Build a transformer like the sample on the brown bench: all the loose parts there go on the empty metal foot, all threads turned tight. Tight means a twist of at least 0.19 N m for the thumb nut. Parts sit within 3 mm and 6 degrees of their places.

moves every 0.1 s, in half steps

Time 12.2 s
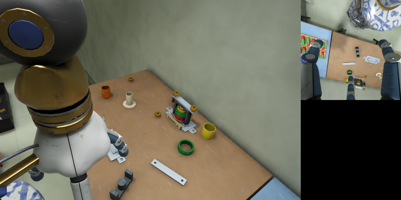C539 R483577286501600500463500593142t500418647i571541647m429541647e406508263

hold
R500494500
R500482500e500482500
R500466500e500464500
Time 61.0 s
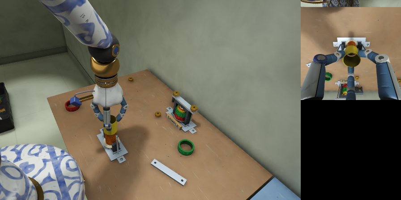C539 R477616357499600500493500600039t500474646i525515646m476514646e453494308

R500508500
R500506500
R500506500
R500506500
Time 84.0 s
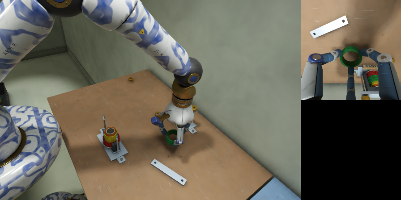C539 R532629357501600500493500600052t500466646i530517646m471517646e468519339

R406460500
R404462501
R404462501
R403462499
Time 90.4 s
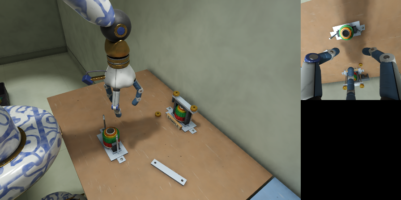C539 R489605369503600502516498599066t500459646i535521646m465520647e428494336

R582496581505532496500
R582506581507532496500
R582510581506534494500
R582512581506534494500
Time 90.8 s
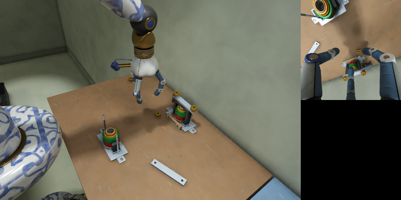C539 R506606386506600504539494592066t500459646i535521646m465520647e442501345

R582514581507532496500
R584514580507532496500
R584514580507532496500
R582514581507532496500
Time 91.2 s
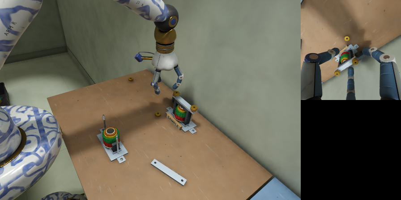C539 R524608403509599506560490580066t500459646i535521646m465520647e454513356

R582518579507532496500
R580528580505532496500
R576542575506532498500
R557556555504528499500
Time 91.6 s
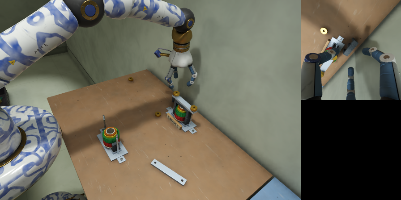C539 R540615419510599507576488563066t500459646i535521646m465520647e466534369

R536564535504522499500
R516560516504514499500
R506550505
R502534499
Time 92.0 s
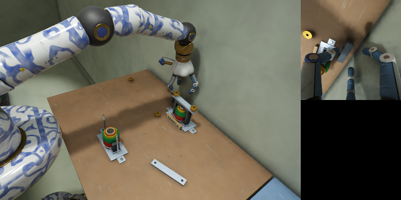C539 R543626422511599508582487556066t500459646i536521646m465520647e470547373

R502522499
R500514500
R500508500
R500504500
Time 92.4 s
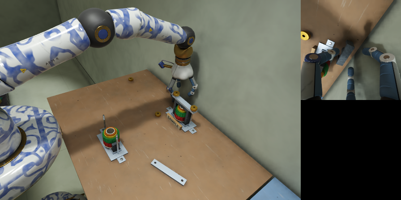C539 R543629422511599508581486556066t500459646i536521646m465520647e471548373

hold
hold
hold
R501502496t500505500i496498500m504497500
R502504493
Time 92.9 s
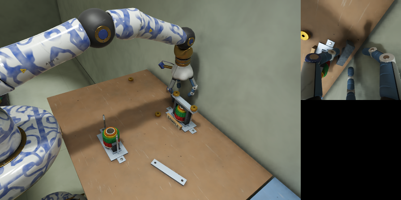C539 R543630422511599508581486556062t500461646i534520646m466519647e471549373

R502508493499502498500t500505500i496498500m504498500
R503514495t500501500i499499500
R501522497t500506499i493496499m508496498
R499526498t500501500i499499500m502499500
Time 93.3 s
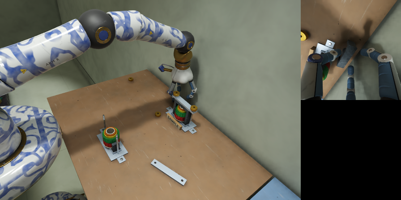C539 R544633421512599507582486556051t500466646i529517646m472516646e471549373

R500520500t500506499i492496498m508496498
R500512500t500498501i501501501m498501501
R500506500
Rm496502501
